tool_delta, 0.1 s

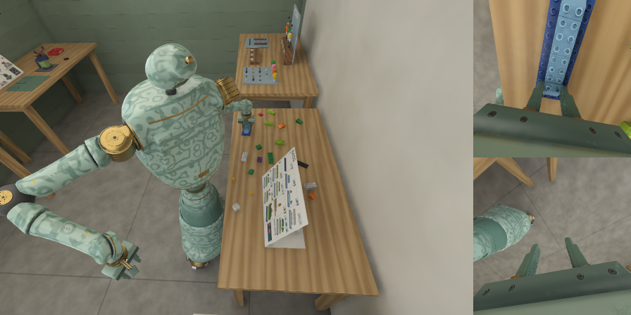R -410 865 240, 0 100 -1, -35 -1 -94, 50. L 38 1058 1213, 1 100 1, 99 -1 -17, 31. Base. Camera 1087, -2 74 67, 100 3 0

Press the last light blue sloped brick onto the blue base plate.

R500499499500500500500 L500499497500500499471
